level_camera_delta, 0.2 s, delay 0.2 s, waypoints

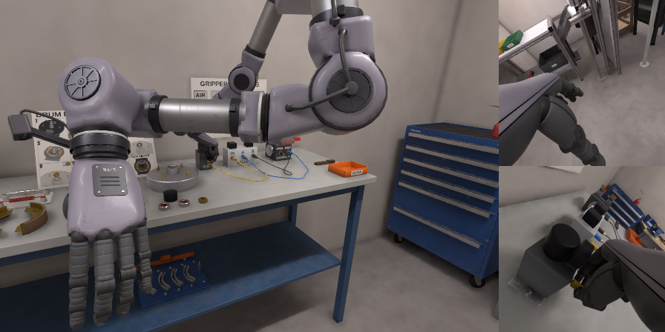R -171 368 1221, 2 100 -2, 85 -1 52, 6, tips 13 36 123, 21 58 125, 5 57 125, -12 43 56, -28 40 51. L -186 232 284, -21 98 2, -53 -13 84, 96, tips 15 12 123, 26 -105 124, 5 -106 125, -16 -106 122, -40 -102 103. Base. Camera 1281, 1 30 95, 100 -3 0

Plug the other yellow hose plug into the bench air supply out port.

R488496512502500502494t510546470i498474487m500474483r500500500l500499500 L497500501500500500500 B500500500
